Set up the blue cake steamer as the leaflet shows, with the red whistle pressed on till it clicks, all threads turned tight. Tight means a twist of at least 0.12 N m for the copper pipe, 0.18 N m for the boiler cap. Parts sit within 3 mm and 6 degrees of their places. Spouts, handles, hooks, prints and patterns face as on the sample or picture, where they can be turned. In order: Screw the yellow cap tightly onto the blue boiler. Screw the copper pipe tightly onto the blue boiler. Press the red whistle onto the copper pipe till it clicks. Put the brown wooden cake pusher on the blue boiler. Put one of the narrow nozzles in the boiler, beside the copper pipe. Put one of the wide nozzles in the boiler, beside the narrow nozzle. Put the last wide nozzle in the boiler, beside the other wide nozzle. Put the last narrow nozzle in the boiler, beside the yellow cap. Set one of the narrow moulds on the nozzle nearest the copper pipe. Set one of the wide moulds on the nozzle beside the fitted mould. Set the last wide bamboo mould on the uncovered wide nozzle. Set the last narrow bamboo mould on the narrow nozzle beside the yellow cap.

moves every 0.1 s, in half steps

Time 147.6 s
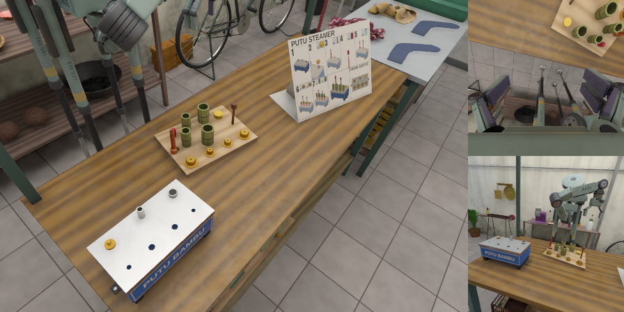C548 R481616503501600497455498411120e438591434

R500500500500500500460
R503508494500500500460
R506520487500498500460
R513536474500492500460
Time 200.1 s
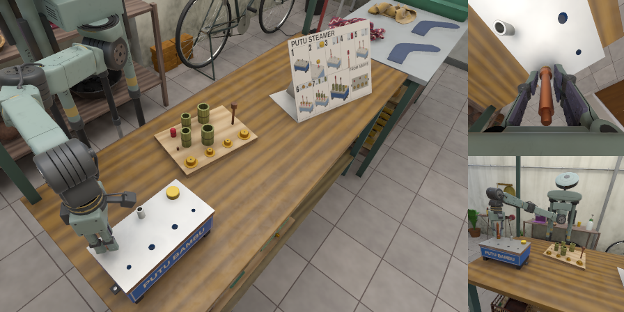C548 R441656324501600499535499406029e387613394

R500500500500392503500
R500500500499390501500
R500500500500392500500
R500500500500390500500
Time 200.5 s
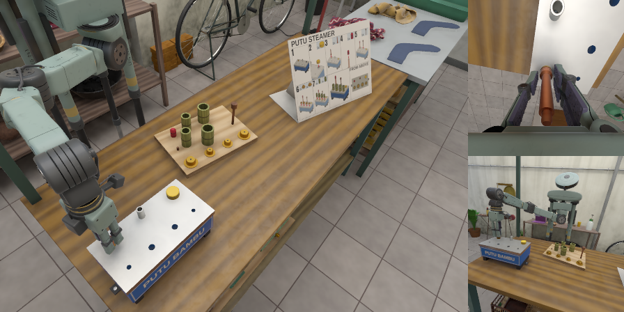C548 R441656324500600499592500461029e387614394

R500500500500390500500
R500500500500390500500
R500500500500396500483
R500502500499430501500
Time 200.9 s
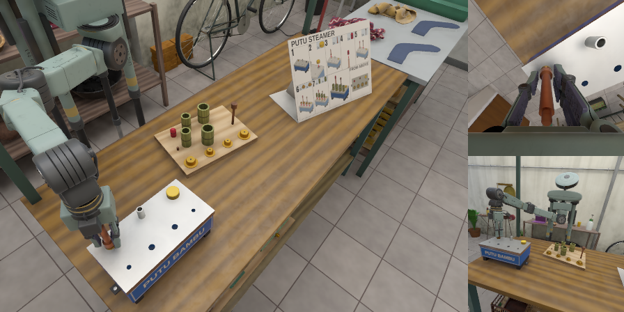C548 R441656324501600499595499530027e387615394

hold
R500500500500534500500
R500500500501582499500
R500500500501602499500
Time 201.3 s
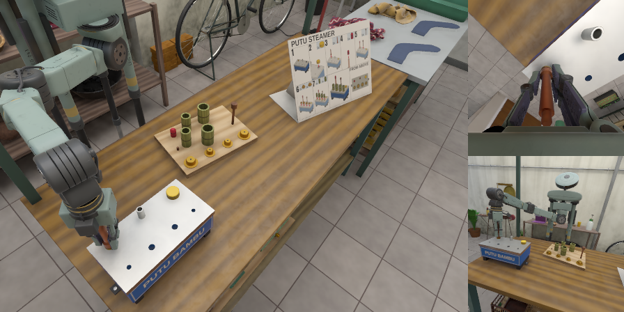C548 R441656324500600499600500505021e386615394

R500500500500610500500
R500500500500610500500
R500500500501608499500
R501500499499606499500
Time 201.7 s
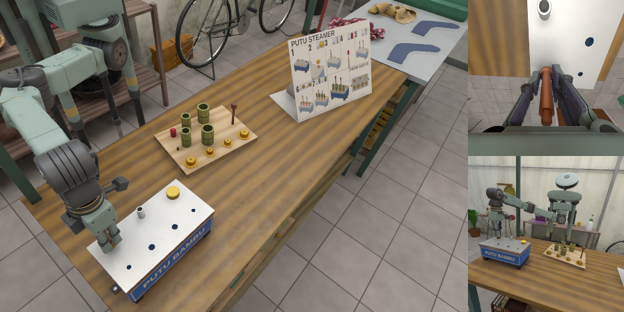C548 R441656324500600500572500430021e387614394

R501500499499608499500
R501500499499606499500
R501500499499606499500
R500500497499606499500
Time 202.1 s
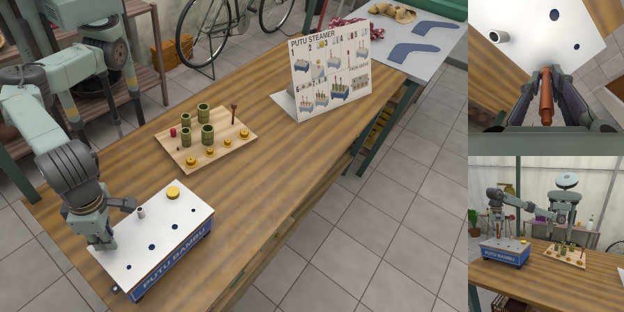C548 R441656324500600500500500400021e387613394

R500500497499608499500
R500500497499608499500
R500500497499608499500
R499500499499606499500
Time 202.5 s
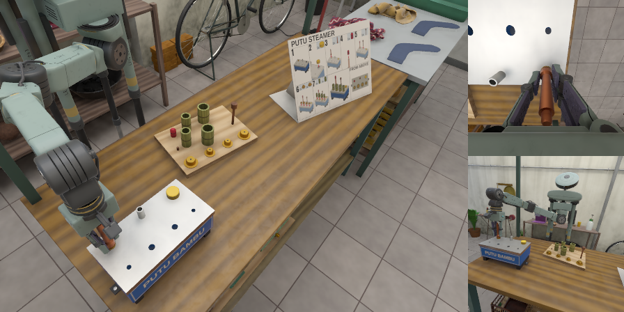C548 R442656324500600500427500431021e387611395

R499500499499606499500
R499500499500606500500
R499500499500608500500
R499500499500606500500
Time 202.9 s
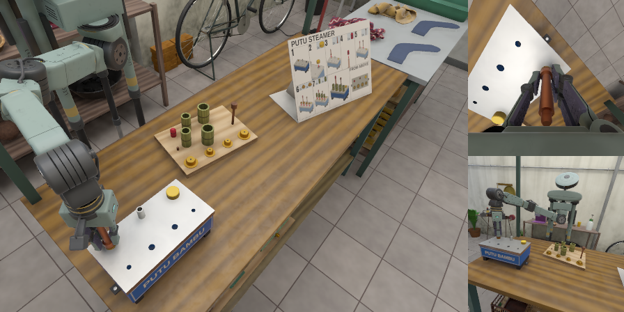C548 R442656324500600500400500504021e387610395

R499500499500606500500
R499500499500608500500
R499500499500608500500
R499500499500606500500
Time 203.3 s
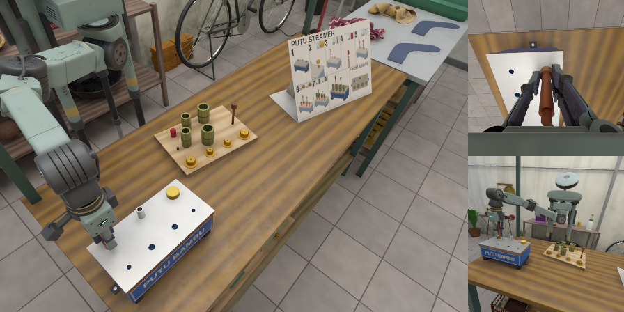C548 R442657324500600500434500575021e387608396

R499500499500606500500
R497500500500608500500
R497500500500606500500
R499500501500606500500
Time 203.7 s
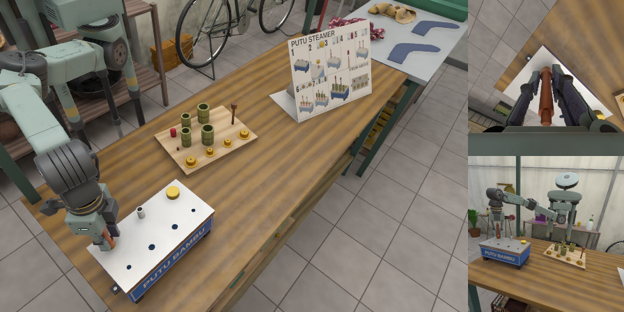C548 R441657324500600499507501600022e388605397

R500500500500604500500
R500500500500566500500
R499500499500526500500
hold
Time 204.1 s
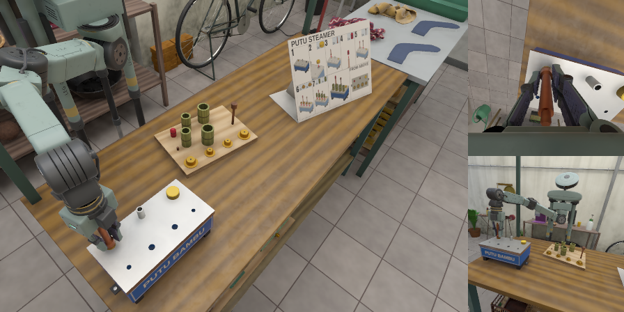C548 R442657324500600499544501590021e388604397

hold
R500500500500502500516
hold
hold
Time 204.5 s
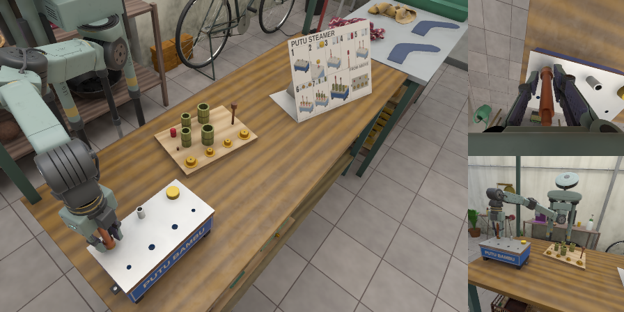C548 R441657324500600499544501590031e388604397

hold
hold
hold
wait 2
R500484500
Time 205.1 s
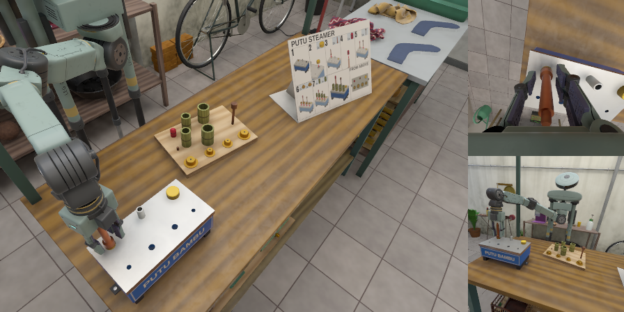C548 R441657324500600499545501590037e388604397

R500470500e506496500
R501476501e503508497
Re498518493
R500500500500500500505e497522492
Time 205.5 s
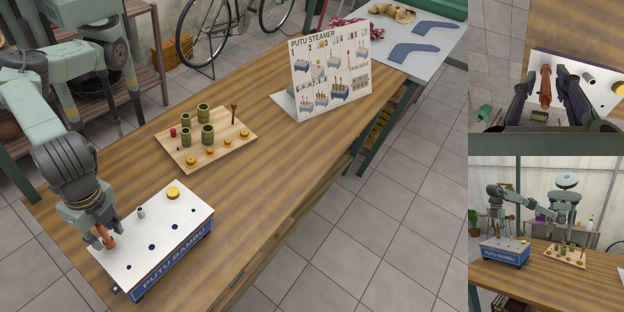C548 R442652324500600499544501590037e388605397

R499474501e503504497
R500440506
R502412513500494500500
R502400521501484501500
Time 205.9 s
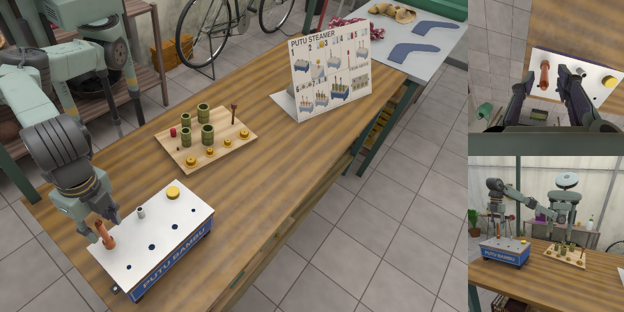C548 R442641326500600499543501590042e391602397

R504406531501474501500
R507422536500468500500
R508430545500464500500e492474515
R508440551500464500500e485480513
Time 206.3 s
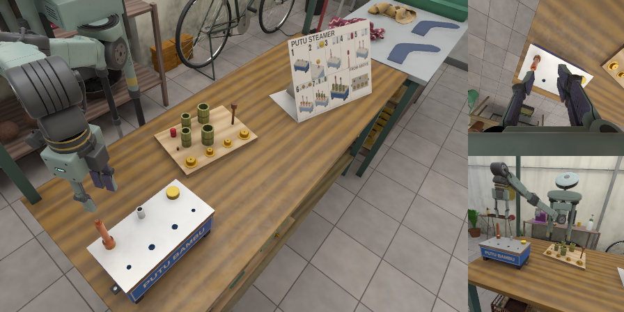C548 R443623333500600499522501598042e392594401

R510450560500464500500
R510460566501464501500
R512470573501464501500
R514480577501462501500
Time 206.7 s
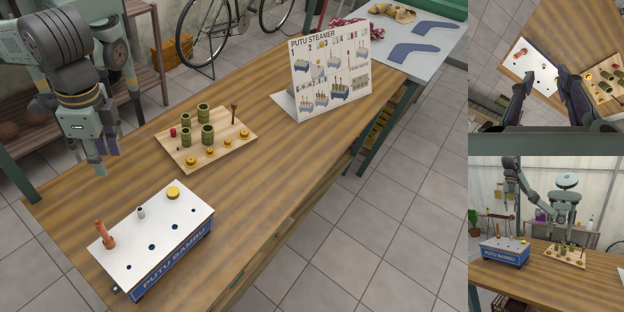C548 R445613348500600499494501600042e385589405

R512490579503464500500e464502507
R514496580503464500500e467518497
R512504576501464499500e471522496
R512508576503464500500e476516500
